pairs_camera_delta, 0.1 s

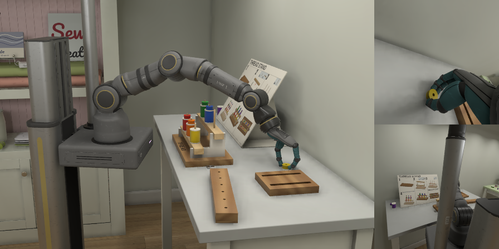R 301 121 1300, 0 97 26, 80 16 -59, 19, tips 13 24 104, 20 55 105, 6 55 105. Base. Camera 465, 0 -97 -26

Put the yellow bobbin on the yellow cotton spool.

position x=-1 y=-22 z=-6 grip=-15 thumb thumb_x=+1 thumb_y=+5 thumb_z=-2 index index_x=+0 index_y=-3 index_z=-1 middle middle_x=+0 middle_y=-2 middle_z=-1 | base forward=+0 left=+0 turn_left=+0.0
